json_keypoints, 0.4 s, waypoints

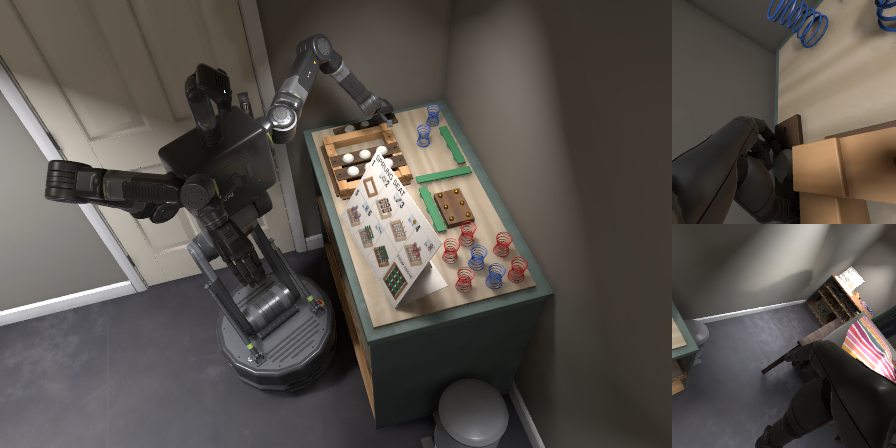R 397 -176 463, 0 0 -100, 100 0 0, 96, tips 15 -12 123, 21 106 124, 4 106 125, -13 107 122, -28 104 102. L -89 745 20, -34 0 -94, 2 -100 0, 23, tips 16 -20 106, 17 -72 107, 6 -44 67, -10 -41 60, -22 -40 55. Base. Camera 1188 -463 1607, -50 36 -79, 66 75 -8
{"right": {"points": [397.4, -176.1, 582.9, 339.4, -175.8, 463.0, 455.4, -175.9, 462.9], "thumb": [14.9, -12.0, 123.1], "index": [21.1, 105.6, 124.2], "middle": [3.9, 106.3, 125.3], "ring": [-12.5, 106.7, 121.6], "little": [-28.2, 104.3, 102.2]}, "left": {"points": [-48.6, 745.1, 133.0, -89.1, 723.3, 20.1, -89.8, 766.4, 20.3], "thumb": [16.0, -19.9, 106.4], "index": [16.7, -72.2, 106.8], "middle": [6.0, -43.7, 67.1], "ring": [-9.6, -40.9, 60.4], "little": [-21.8, -40.2, 54.5]}, "base": [0.0, 0.0, 0.000]}

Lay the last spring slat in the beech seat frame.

{"right": {"points": [397.6, -175.2, 583.0, 339.5, -175.0, 463.1, 455.5, -175.1, 463.0]}, "left": {"points": [-12.0, 807.8, 130.9, -52.5, 793.4, 18.0, -52.9, 821.5, 18.1], "thumb": [16.7, -22.6, 105.4], "index": [16.9, -68.4, 106.5], "middle": [6.0, -43.7, 67.0], "ring": [-9.6, -41.0, 60.3], "little": [-21.4, -40.4, 55.1]}}
